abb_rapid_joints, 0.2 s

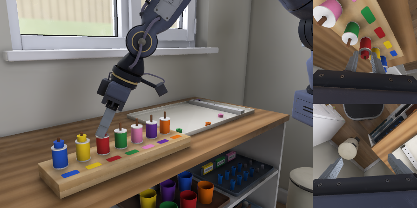R joints -45 27 -9 101 -13 64 43, 377 -10 292, 0 0 -100, 0 100 0, 110. L joints 96 31 7 92 -2 12 -5, 54 747 93, 3 42 -91, -100 7 0, 31. Torso joints 541. Base. Camera -527 665 289, 97 -8 -23, -8 -100 0
T_ROB_R: MoveAbsJ [-44.5,27.3,-9.3,101.4,-13.2,64.2,42.8], vmax, fine, tool0;
T_ROB_R: g_MoveTo 110.0;
T_ROB_L: MoveAbsJ [96.3,30.9,6.5,92.0,-1.5,12.3,-4.9], vmax, fine, tool0;
T_ROB_L: g_MoveTo 30.7;
Set_torso [540.6];
Set_base [0.0,0.0,0.0];

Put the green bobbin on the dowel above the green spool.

T_ROB_L: MoveAbsJ [96.5,28.4,6.7,92.7,-1.1,14.3,-4.7], vmax, fine, tool0;
Set_base [0.0,0.1,0.0];
